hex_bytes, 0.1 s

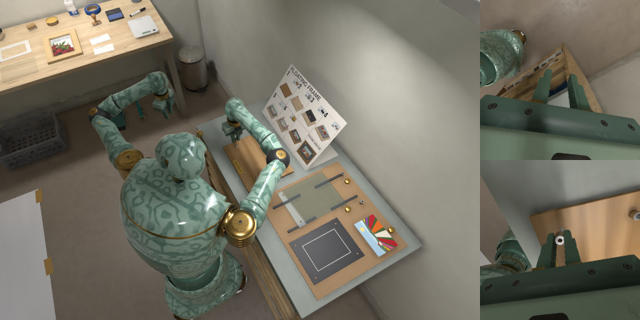R -46 1118 848, -1 100 -1, 90 2 45, 14. L -374 1076 974, 1 100 1, 36 -1 93, 28. Base. Camera 1201, -2 84 55, 100 2 0

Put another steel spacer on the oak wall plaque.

7D3808839800800800FFF800800800800800800BFA800800800
